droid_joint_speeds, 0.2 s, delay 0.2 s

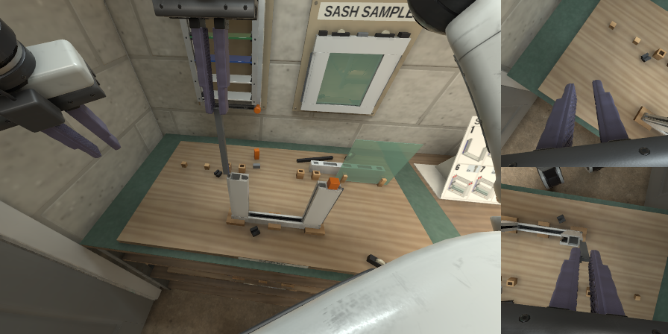R joints 122 20 -93 72 127 -107 -93, 442 -81 419, -14 8 -99, 47 88 0, 13. L joints 130 36 -104 111 -81 81 -93, 480 131 362, 43 0 -90, 22 -97 11, 23. Torso joints 358. Base. Head -21 46. Camera 145 -29 568, 65 -25 -72, -36 -93 0

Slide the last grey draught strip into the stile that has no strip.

[-0.04, 0.01, 0.00, 0.05, -0.02, 0.04, 0.01, 1.00, 0.00, 0.00, 0.00, 0.00, 0.00, 0.00, 0.00, 0.82, 0.000, 0.000, 0.000, 0.00, 0.00, 0.00]
